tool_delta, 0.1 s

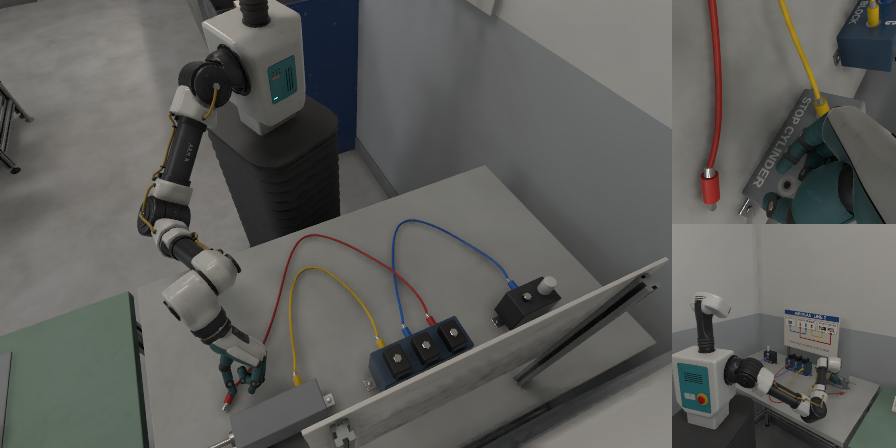R -206 776 189, -13 72 -68, 94 31 15, 10, tips 15 30 124, 15 65 125, 7 44 74, -10 40 66, -21 39 59. Base. Camera 1700, -2 80 61, 100 3 0

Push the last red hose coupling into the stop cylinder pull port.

R515489493502504529506t500496500i500504500m500500500r500500499l500500500 B500500500
